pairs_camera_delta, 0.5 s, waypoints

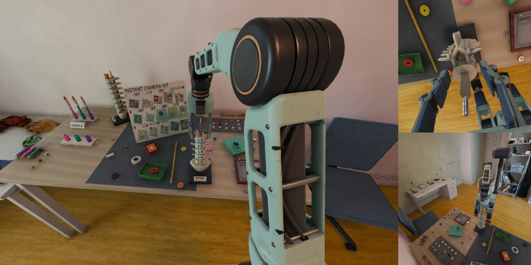R 6 5 674, 0 78 63, 100 0 -1, 59. Base. Camera 702, 0 -77 -63

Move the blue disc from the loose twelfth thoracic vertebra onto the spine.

position x=+21 y=-64 z=+1 rotation rx=+0.2 ry=+0.3 rz=+0.3 grip=+3
